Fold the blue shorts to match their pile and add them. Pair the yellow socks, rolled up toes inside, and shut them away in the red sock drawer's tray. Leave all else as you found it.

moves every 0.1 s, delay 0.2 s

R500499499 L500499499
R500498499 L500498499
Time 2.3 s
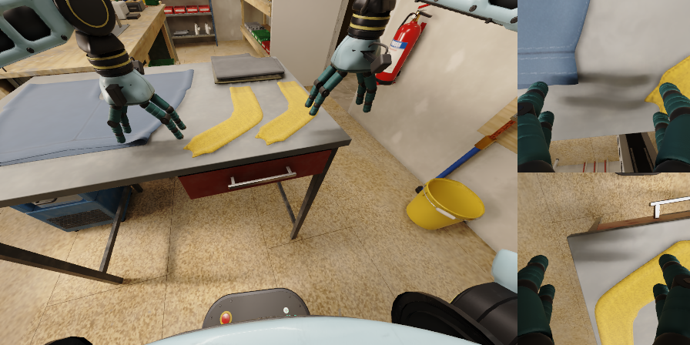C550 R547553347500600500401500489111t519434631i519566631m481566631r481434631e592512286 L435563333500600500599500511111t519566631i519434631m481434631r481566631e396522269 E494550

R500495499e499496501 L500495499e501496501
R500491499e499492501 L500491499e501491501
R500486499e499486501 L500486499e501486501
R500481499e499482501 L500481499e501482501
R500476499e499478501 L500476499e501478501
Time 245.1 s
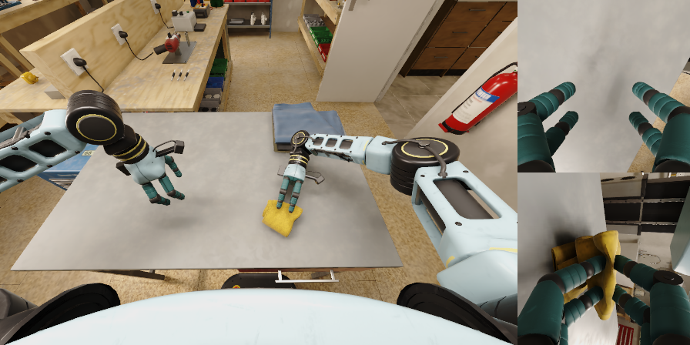C555 R520622303470536412489407466002t519496628i519515630m481512630r481493627e579566299 L443598305514599500535495406058t519537631i519463631m481463631r481538631e377555256 E500555

R501501502506500498500
R501501501505500499500
R501500500503500499500
hold
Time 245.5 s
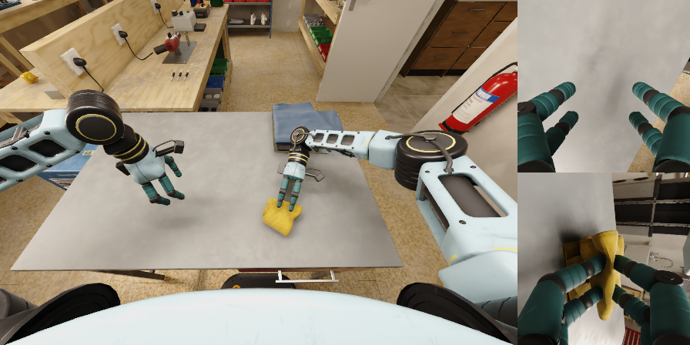C555 R521623304472544415486410458002t519496628i519515630m481511630r481493627e579563299 L443598305514599500535495406058t519537631i519463631m481463631r481538631e377554256 E500555

hold
hold
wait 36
R501498501508500498500t500520487i500464477m500467477r500527482
R502497502515500495500t500506496i500479489m500482489r500513493
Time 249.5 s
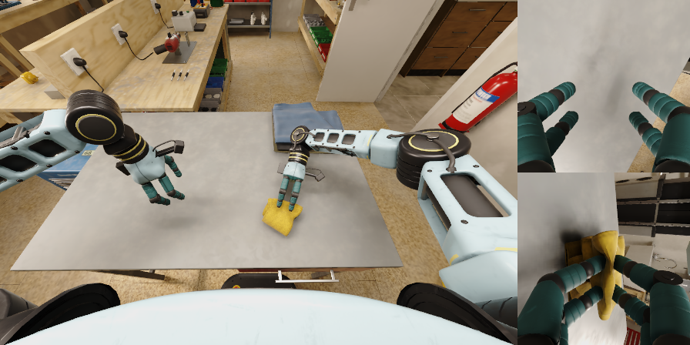C555 R521623304472545415486411457002t519496628i519515630m481511630r481493627e580562299 L443598305514599500535495406058t519537631i519463631m481463631r481538631e377554256 E500555

R502496504520500494500t500481503i500506500m500509500r500486503
R503496504522500493500t500470503i500523501m500525502r500471504
R503496505522500493500t500467502i500528502m500529502r500468504
R503496505522500493500t500480500i500521501m500522501r500477501
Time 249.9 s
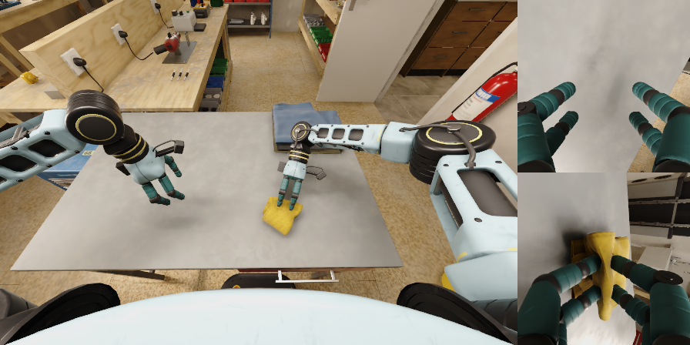C555 R521623306475560424481420443012t519486630i519515629m481515629r481487628e583557299 L443598305514599500535495406058t519537631i519463631m481463631r481538631e377554256 E500555

R503497505521500493500t500493500i500508500m500509500r500491500
R502497505522500493500m500502500
R502497504522500493500t500501500r500501500
R502497504522500493500
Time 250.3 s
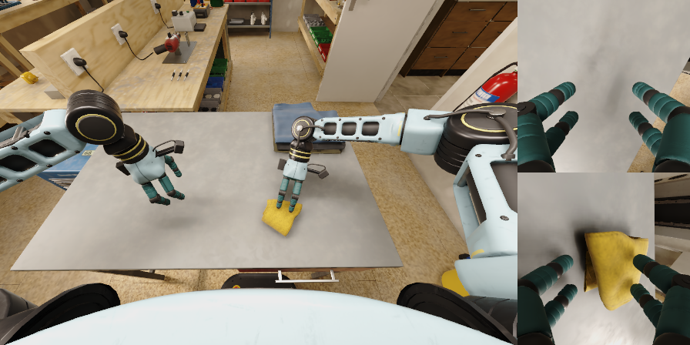C555 R522622308481580443475440424061t519461631i519538631m481539631r481461631e588548297 L443598305514599500535495406058t519537631i519463631m481463631r481538631e377554256 E500555

R502495503521500493500
R502494503520500493500
R501493502515500494500
R501493500510500496500
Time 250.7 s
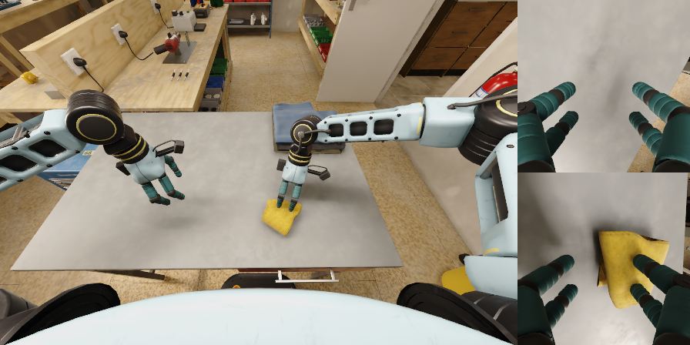C555 R523622311488594467471465411060t519462631i519538631m481539631r481462631e590540296 L443598305514599500535495406058t519537631i519463631m481463631r481538631e377554256 E500555

R501490499507500497500
R500487498507500498500
R500483499509500497500e499481495
R500479497511500497500e498478494
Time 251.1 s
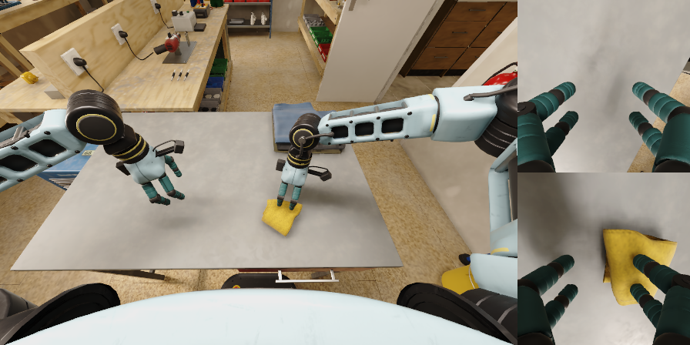C555 R523619311493598479469478407060t519462631i519538631m481539631r481462631e591534294 L443598305514599500535495406058t519537631i519463631m481463631r481538631e377554256 E500555

R498477491511500496500
R496476485511500496500
R494478480509500496500
R494480478508500497500
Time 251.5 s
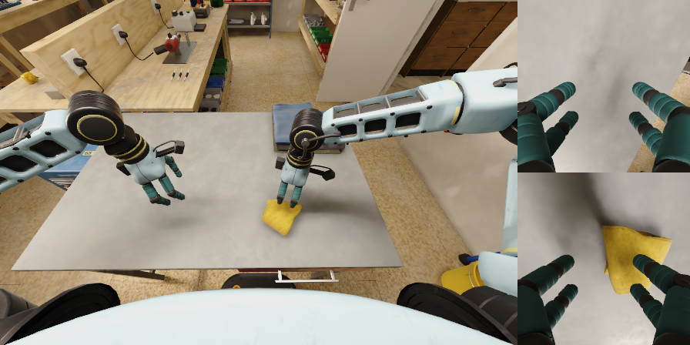C555 R522611309498600494469493405060t519462631i519538631m481539631r481462631e590525292 L443598305514599500535495406058t519537631i519463631m481463631r481538631e377555256 E500555

R494484480506500498500
R495488484504500499500
R497493489502500499500
hold
